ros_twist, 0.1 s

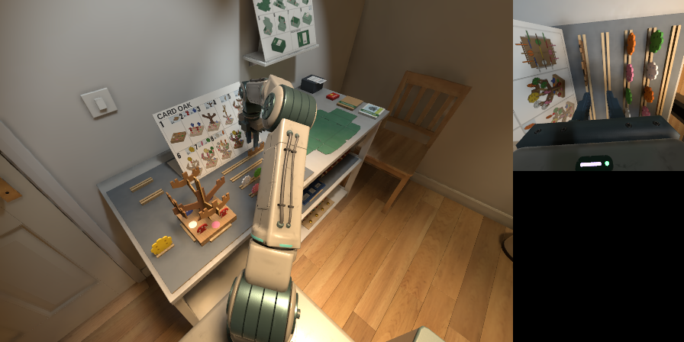R 531 -420 120, -1 0 -100, -100 -1 1, 30. Base. Camera -18 93 684, 51 -50 -70, -70 -71 0

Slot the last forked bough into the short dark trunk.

twist: {linear: {x: 0.087, y: -0.164, z: -0.117}, angular: {x: 0.00, y: 0.00, z: 0.00}}
gripper: {position: 0.030}
cmd_vel: {linear: {x: 0.000, y: 0.000}, angular: {z: 0.00}}
